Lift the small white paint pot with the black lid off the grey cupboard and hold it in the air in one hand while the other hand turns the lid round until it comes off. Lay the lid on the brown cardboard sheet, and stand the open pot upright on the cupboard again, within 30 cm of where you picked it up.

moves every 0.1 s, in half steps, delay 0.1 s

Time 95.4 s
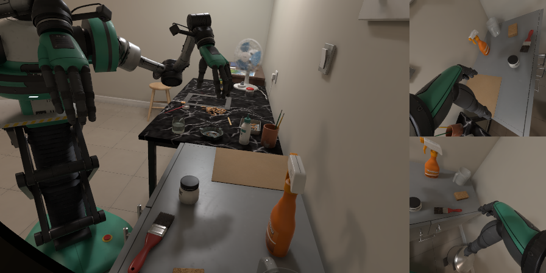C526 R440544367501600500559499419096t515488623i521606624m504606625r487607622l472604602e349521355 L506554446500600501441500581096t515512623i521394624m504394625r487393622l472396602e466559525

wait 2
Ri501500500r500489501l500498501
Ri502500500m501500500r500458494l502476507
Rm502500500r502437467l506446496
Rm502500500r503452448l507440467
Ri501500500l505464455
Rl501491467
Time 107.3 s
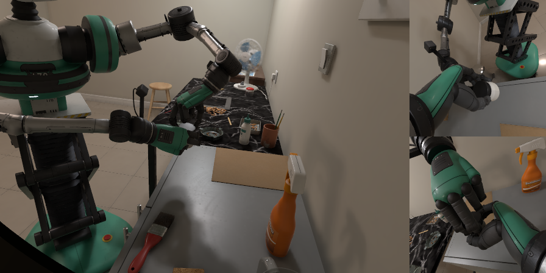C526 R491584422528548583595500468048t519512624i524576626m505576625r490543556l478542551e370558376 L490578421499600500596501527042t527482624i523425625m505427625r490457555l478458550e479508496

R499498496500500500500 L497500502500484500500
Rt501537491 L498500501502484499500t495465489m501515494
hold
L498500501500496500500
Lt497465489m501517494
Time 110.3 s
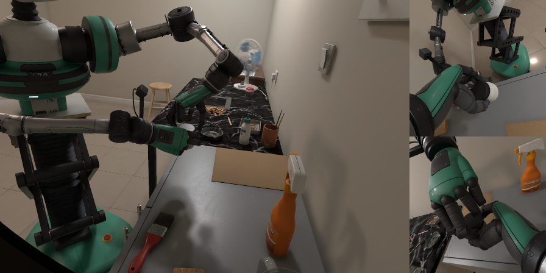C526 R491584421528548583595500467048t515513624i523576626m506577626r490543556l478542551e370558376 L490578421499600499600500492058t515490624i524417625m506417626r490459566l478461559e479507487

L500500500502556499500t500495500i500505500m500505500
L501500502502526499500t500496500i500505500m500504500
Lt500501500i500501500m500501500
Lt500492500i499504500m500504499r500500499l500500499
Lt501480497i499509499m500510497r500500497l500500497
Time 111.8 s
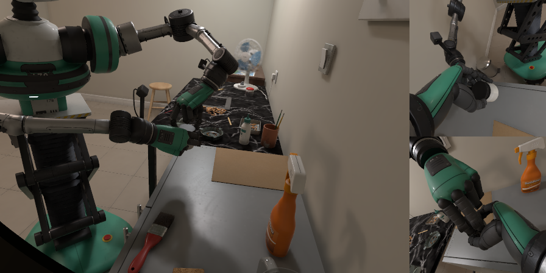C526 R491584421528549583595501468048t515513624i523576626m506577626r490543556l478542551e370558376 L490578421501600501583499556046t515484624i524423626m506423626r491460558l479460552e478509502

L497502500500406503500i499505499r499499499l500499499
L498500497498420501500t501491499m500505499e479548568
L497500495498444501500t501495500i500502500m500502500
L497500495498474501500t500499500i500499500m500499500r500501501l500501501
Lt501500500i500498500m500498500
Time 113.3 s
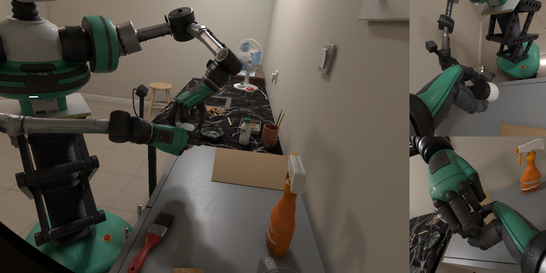C526 R491584421529548583595500467048t516512624i523575625m506576625r490543556l478542551e370558376 L490577421500600500600500509061t515491624i524415626m506416625r490460563l478460558e479508491

Rt502537491 L500500500502580499500m500505500
L500500500502556499500t500495500i500504500m500505500
L500500500502526499500t500496500i500505500m500504500
Lt500501500i500501500m500501500
Lt500488499i499505499m500505499r500500499l501499499
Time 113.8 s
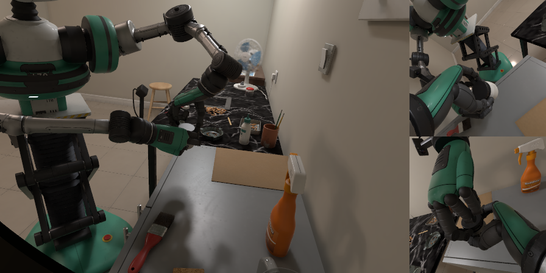C526 R491584421528548583595500467048t516512624i523575625m506576625r490543556l478542551e370558376 L490578420499600500595501467049t515485624i524421626m506422625r490460566l478461560e479507481

Lt501475495i499512498m500511497r500500497l501499497
Lt502468492i498515497m500515496
Lt502474494i499513498m500514497r500500497l501500497
L498498501500486500500t502477495r500500497
L498498501500460500500t501481496i499511499m500511498l500500498e501498529
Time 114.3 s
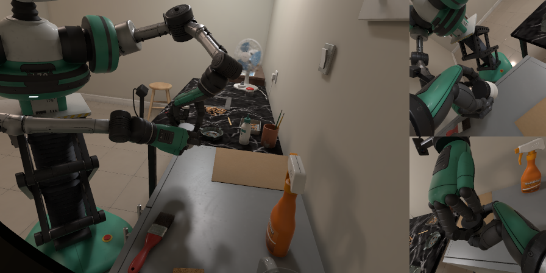C526 R491584421528548583595500468048t515512624i523575625m506576625r490543556l478542551e370558376 L490578421500600500596500471045t515482624i524423625m506423625r490460561l479461556e479507482

L500498500500434500500t502484497i498508499m500509498r500500497l500500498
L500498500500416500500t502488498i499506499m500507498l500500498
L498498501498408501500t502491499i499505499m500506499r500499497l500499498
L498498501498404501500t502493499i499504499m500505499l500499498e490512595
L497498500498404501500
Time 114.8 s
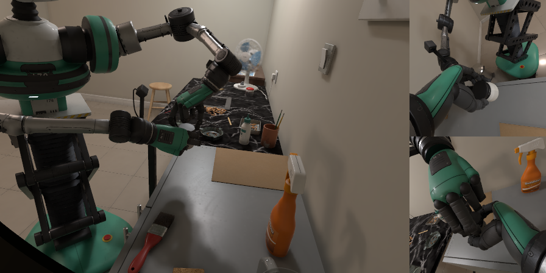C526 R491584421528549583595500468048t515512624i523575625m506576625r490543556l478542551e370558376 L490578421500600501590499544046t515483624i524422625m506422625r490459558l478460553e478509501

L497498500498404501500t502491499i499505500m500506499r500499499l500499499
L496498501498408501500t501487498i499506499m500507498l500499499
L496498498500418503500t502485498i499507499m500508498r499499499
L496500498500426503500m500507498r499499499e483582560
L495500496500432500500t503486498i499505499e486642544
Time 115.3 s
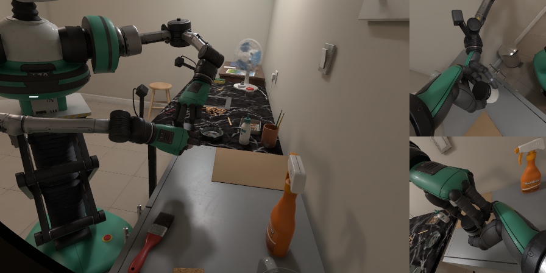C526 R490584421528549583595500468048t514512624i523575625m506576625r490543556l478542551e370558376 L490577421500600501532499595046t514484624i524424625m507424625r490458556l478458551e474522522

L497500495500438500500i499505500
L500498497500450500500t503487499i499504500m499506499
L501496502500466500500r500499500
L501496502500484500500t503488499m500505499
Lt502489499i500503500m500504499
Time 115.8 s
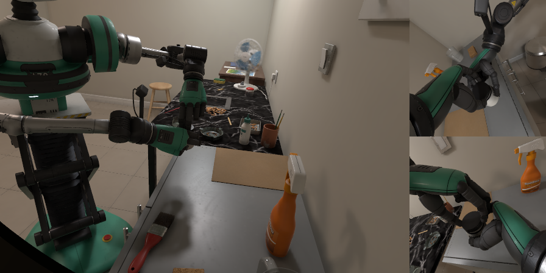C526 R491584421528548583595500468048t513512624i523574625m506576625r490543556l478542551e370558376 L489576420500600499495501600046t515484625i524424626m506424626r490457556l478458551e471543525

Lt501490499m500503499
Lt501491499i499502499
L501500502r500500501
L498488501t501484498i499506499m500506498r500501501l501500501
L501472502t502476495i499510499m500511497
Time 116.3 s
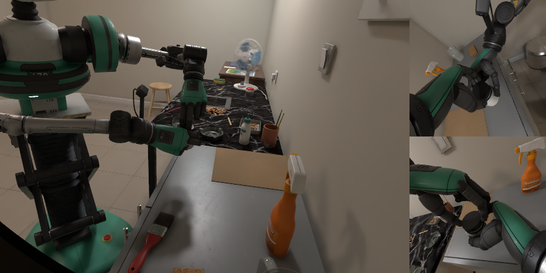C526 R491584421528548583595500468048t514512624i523574625m506576625r490543556l478542551e370558376 L489575421500600500495500600046t516484625i523423625m506424625r490457557l478458551e471542525

L512458506500498500500t502472493i499513498m500513496
Rt505538491i498484497 L530452515r500499499l500500499
R502500489500504500500 L557466526500494500500t501475494
R503500476500508500500 L581486536500486500500t501476495
R504502461500514500500 L589512540501482502500t501478495i499512498m500512497
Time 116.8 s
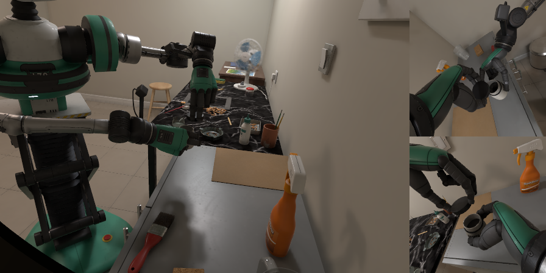C526 R491584419531548582594500465048t516512624i523575626m506576625r490543556l478542551e370558375 L501567426500600500490500599044t516482624i524423625m506424625r490457556l478459551e471542525

R507504447500518500500 L589528540500482500500t501479496i499511499m500511497
R508508441500518500500 L587542537502482499500t500481496i499510498m500510497
R507514439500520500500 L581552536502482499500t500482497i498509499r500500499
R507518444500520500500 L576562532502482499500t500483497m500509498e498506501
R507522447500520500500 L569572530500482500500i499508499e498506501
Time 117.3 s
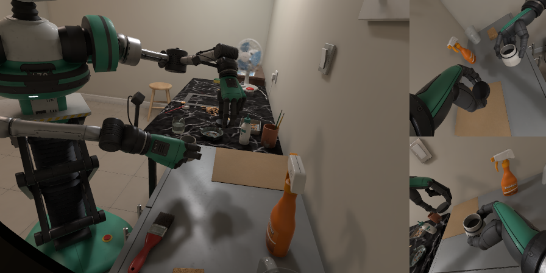C526 R493587404544548576586500450048t516512624i523575626m506576625r490543556l478542551e367556371 L523578435499600500473500596045t515483625i524423625m506424625r490457556l478459551e471546525

R506532449498520501500 L562580525499482498500e499510498
R507538454498520501500 L552586522500482497500
R504546463500520500500e502504503 L540592516502482499500
R502552472500520500500e498526511 L531598510500484500500
R501554480500516500500e497542519 L521592505499486498500
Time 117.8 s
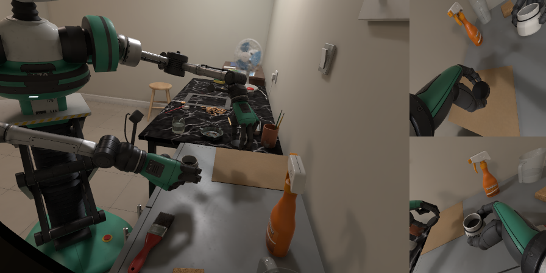C526 R495598393557549567576500435048t516512624i523575626m506576625r490543556l478542551e367557372 L536602441499600500458499591045t515483625i524423626m506424625r490457556l478459551e470551523

R502550489500512500500e497544524 L511580502500488497500
R501540494500508500500e499530520 L506558501500492497500
R500528497t502538491i498483496e504514512 L502536499
R500514500e505502507 L499516498
Re502500503
